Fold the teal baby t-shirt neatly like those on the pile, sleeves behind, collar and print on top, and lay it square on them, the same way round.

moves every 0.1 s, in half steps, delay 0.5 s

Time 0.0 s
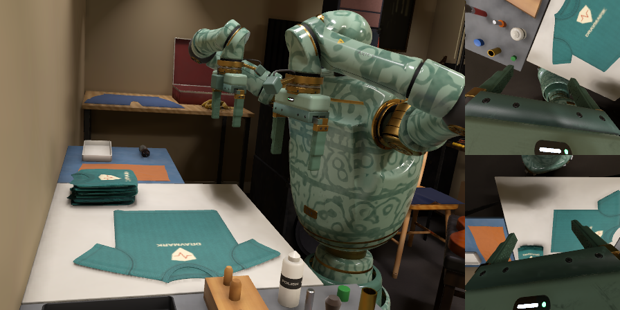C514 R498555552500600499548500412110e475509620 L532556460501600500452500588110e596519433

hold
R499500498500502500500 L498500501500502500500
R494500496500506500495 L492500501500506500495
R488502492500512500500 L483500501500510500500
R484504487500516500489 L477502501500516500494
R480506482500518500500 L470504500500520500500
R476506479500522500494 L464506497500524500494
R474508478500528500500 L458508498499526503500
R471512477500530500494 L454512499499530503494
R469516476501530502500 L454514499500532500500
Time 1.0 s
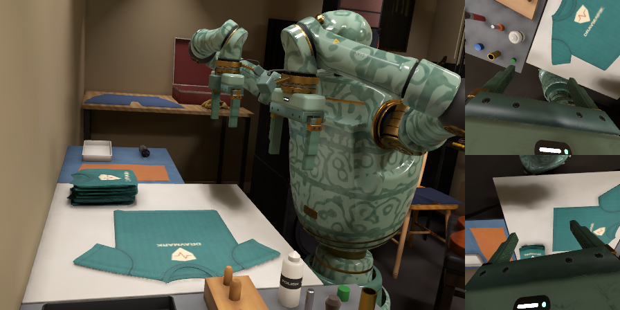C514 R496556550500600499543500410099e475510620 L529556460501600501457500590099e594519433

R469518476501532502495 L456516499500532500495
R469518476498532501500 L455518497499530503500
R469520478498532501495 L458520498499530503495
R468522481500532500500 L458522498498532501500
R470524480500530500495 L457524496500532500495
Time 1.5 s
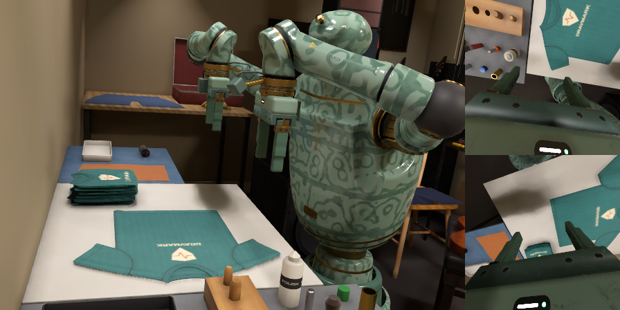C514 R490558545500600500521500402087e474511616 L519559460501600500480500598087e585521434

R470526480499530503500 L457524496500530500500
R470526480499532503495 L459524495499530503495
R471526482500532500500 L461526494499532503500
R469528482500530500495 L463528494500532500495e467540516
R469530482500530500500 L463530494500530500500
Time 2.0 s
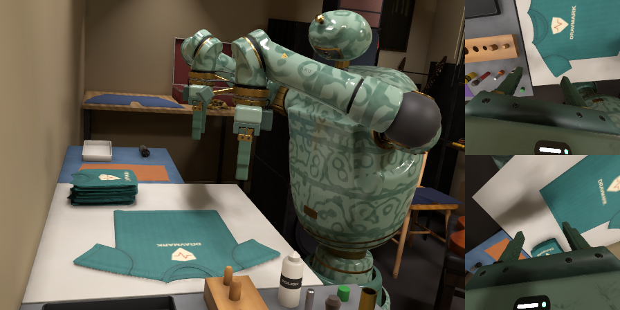C514 R480565538501600500488500401072e472515610 L506565458501600500512500599072e572528437

R470532484498532501495 L463532494499530503495
R472532484499532503500 L463532494499532503500
R472532484501530502496 L465532493498532501496
R472534484500530500500 L465532493498530501500
R472534485498532501496 L465532493499530503496
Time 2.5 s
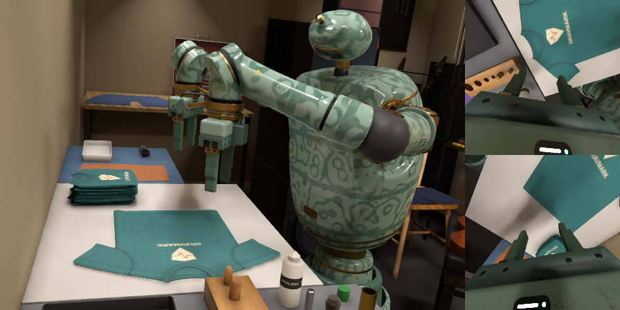C514 R473572533500600500463500407062e471519606 L496572457501600501537499593062e564535440

R472536485499532503500 L466534492499532503500
R472534485501530502496 L468534490498532501496
R472536485500530500500 L468536490498530501500
R472536485500532500496 L468536490500530500496
R471538488499532503500 L469536489499532503500
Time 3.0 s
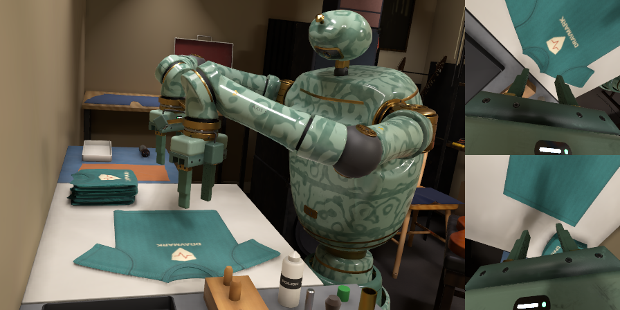C514 R464582528500600500435500424049e470527600 L485582454500600500564500577049e555546447

R471540488499530503500 L469540489499532503500
R474542489498530501500 L472542490498530501500
R475544491500528500496 L475544491498528501496
R479542496501524502500 L478540489499524503500
R481534497499520503500 L481534491499520503500
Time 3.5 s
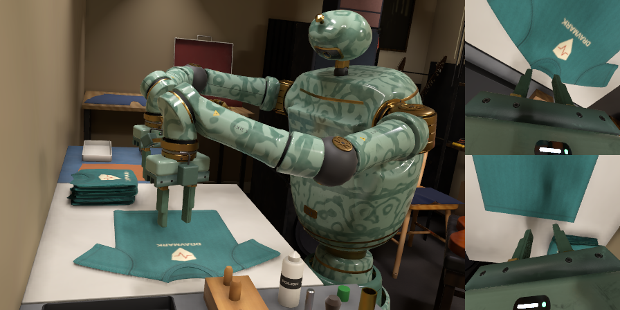C514 R457592524500600500416500445041e471534595 L477592451500600500584499555041e547553455

R486526497498516501500 L486526493498516501500
R491520499500512500500 L490518496498512501500
R496512500500508500500 L495510498
L497502499499502503500
L500498500
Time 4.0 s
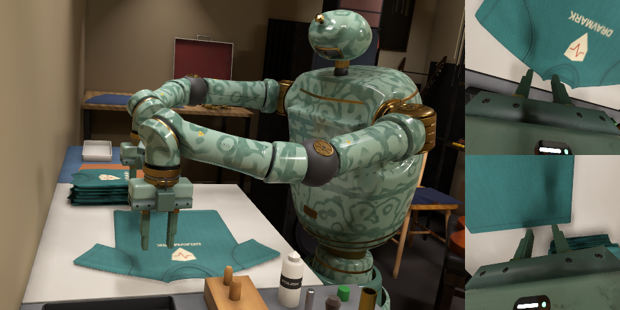C514 R450603521500600500406500467037e471541591 L471603449500600501594500533037e541555463

L500498500500500500500
hold
hold
hold
hold
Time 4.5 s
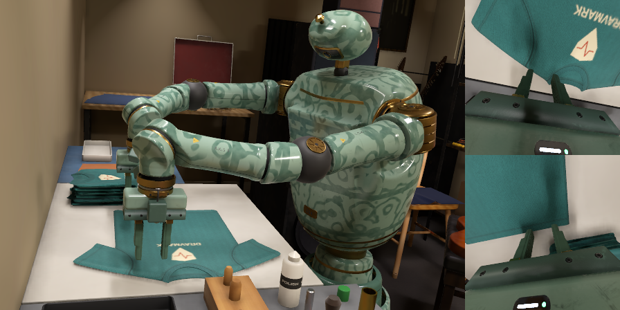C514 R449606521500600500404500473037e472543590 L469606448500600500596500527037e540555465

hold
L503496501
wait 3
R502504499 L500504500
R504510498 L500512500
R504516498 L499516498
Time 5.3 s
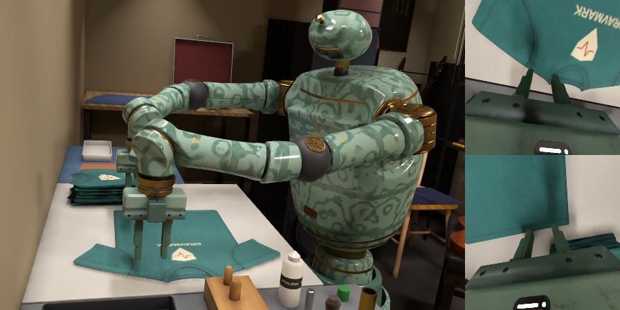C514 R449606521500600500404500473037e472543590 L469606448500600500596500527037e540554465

R504518498 L499518498
R504516498 L497516499500502500500
R504512498 L500514500
R502508499 L500506500
hold
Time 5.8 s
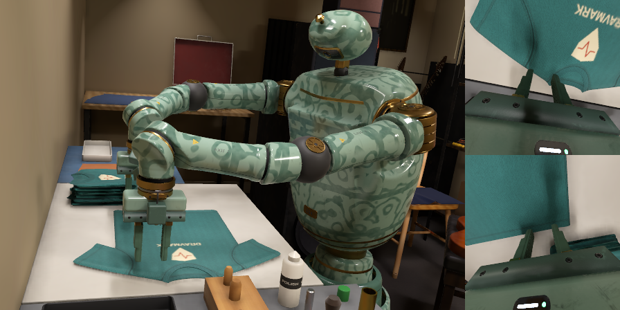C514 R449608521500600500404500473037e472544590 L469608448500600500596500527037e539555466

hold
hold
L500500500
R502502499 L500504500
R500504500 L501506502
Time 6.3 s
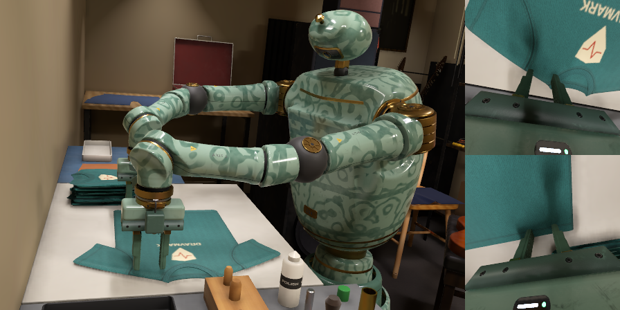C514 R449612520500600500404500473037e472546589 L469611447500600500596500527037e538555468

R501506502 L503506501
R501504502 L502504499
R503504501 L500504500
R502504499501500502497 L501506502
R500506500501500502496 L501506502
R500506500500500500490 L502506499
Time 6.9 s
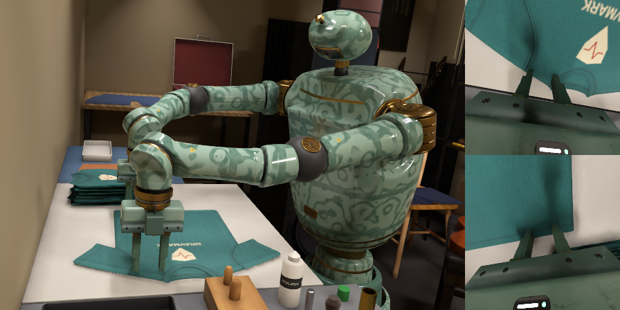C514 R449612520500600500404500473037e472546589 L469612447500600500596500527037e538555468

R501506502500500500503 L500504500501500502497
L500506500
L500506500
hold
hold
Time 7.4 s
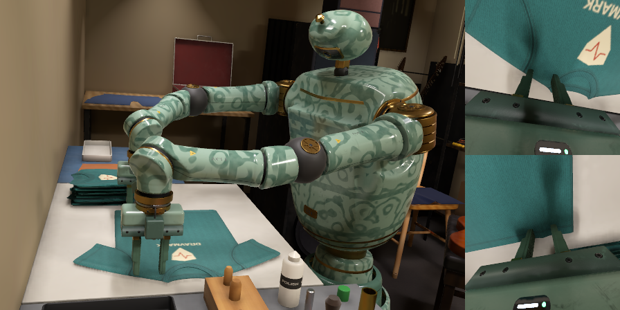C514 R449613520500600500404500473027e472547588 L469614447500600500596500527037e538556469

hold
L500506500500500500503
hold
hold
L500506500500500500497
hold
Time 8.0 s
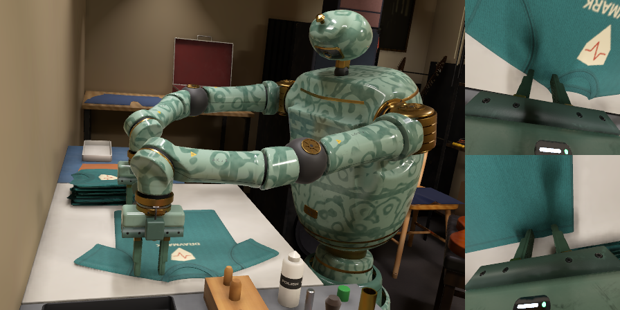C514 R450613520500600500404500473036e472547588 L469615447500600500596500527034e538556468

hold
hold
R500504500500500500494 L500506500500500500497
hold
R500506500
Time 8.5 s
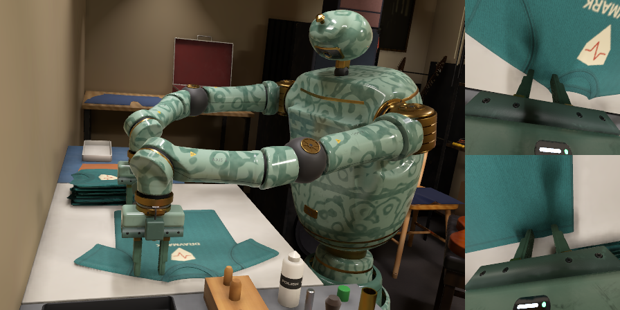C514 R450613520499600500404500473036e472547588 L469615447500600500596500526034e538556469

hold
R500506500500500500497 L500506500500500500495
hold
R499506503500500500494 L497506499501498502496
hold
R498506501500500500497 L500506500500500500495
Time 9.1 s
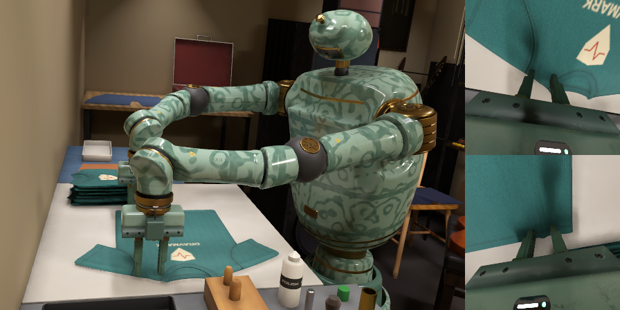C514 R450613520499600500404500473030e472547588 L469615448500600500596500526032e538556469

hold
R500506500500500500494 L500506500500500500496
hold
R500506500500500500496 L500506500500500500495
hold
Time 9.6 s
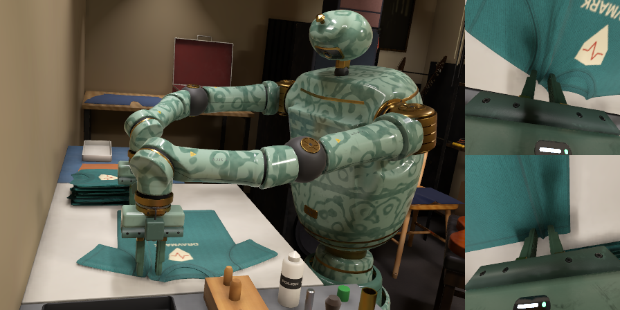C514 R450613520499600500404499473020e472547589 L469615447500600501596500527019e538556469

R500506500500500500495 L500506500500500500496
hold
hold
hold
L500508500
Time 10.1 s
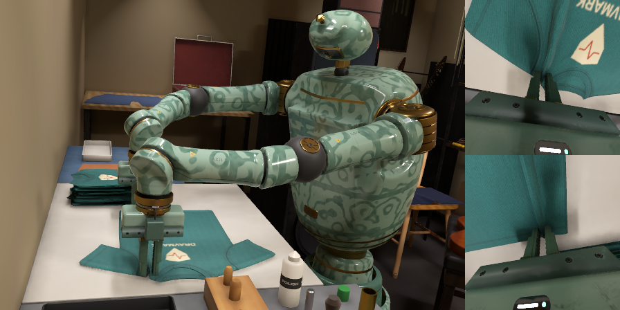C514 R450613520499600500404499473012e472547589 L469615448500600500596500527011e538556469

R498506501500500500490
L500506500
hold
hold
hold
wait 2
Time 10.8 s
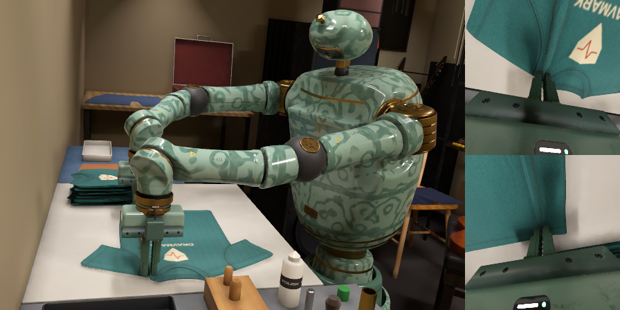C514 R450613520499600500404499473004e472547589 L469615448500600500596500527006e538556469

hold
L500508500
hold
L500506500
hold
hold
hold
hold
hold
hold
L500508500
hold
L500506500
hold
hold
hold
hold
hold
hold
L500508500
hold
L500506500
hold
hold
hold
hold
hold
hold
L500508500
hold
L500506500
hold
hold
hold
hold
hold
hold
L500508500
hold
L500506500
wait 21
R498498501 L500498500
R501488502 L500488500
R501476502499500498500 L502476499
R501466502 L502464499
R501462502 L502462499
R500462500 L503462501498500501495
R502462499 L503462501
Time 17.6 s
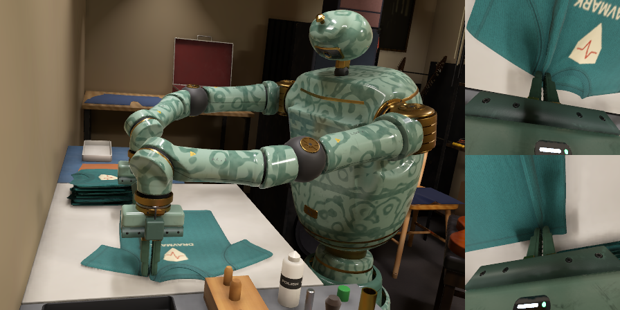C514 R450613520499600500404499473004e472547589 L469614448500600500596500527006e538556469

R503462501 L503462501
R501462502 L502462499
R501464502 L502464499
R500470500 L503470501
R503476501 L503476501
